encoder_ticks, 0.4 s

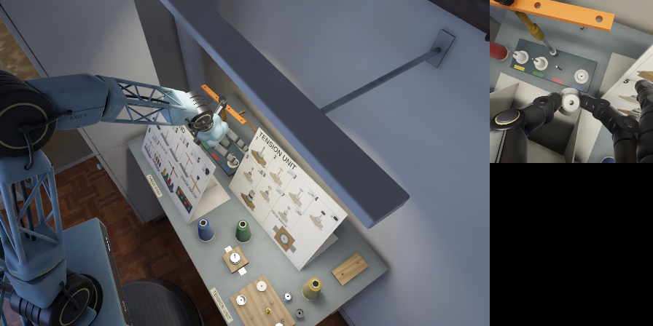R joints -41 20 -16 115 25 27 71, 635 330 1041, 27 25 -93, 45 -89 -10, 22, tips 0 -25 175, 30 100 175, 0 21 177, -30 99 175. Torso joints 492. Base. Camera 419 -375 1982, 23 51 -83, 90 -44 -2
1584,2271,1869,3360,2328,2353,2855,22,0,-25,175,30,100,175,0,21,177,-30,99,175,492,0,0,2048

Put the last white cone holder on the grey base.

1639,2335,1953,3281,2382,2445,2744,7,0,-14,172,30,100,175,0,4,171,-30,99,175,492,0,0,2048
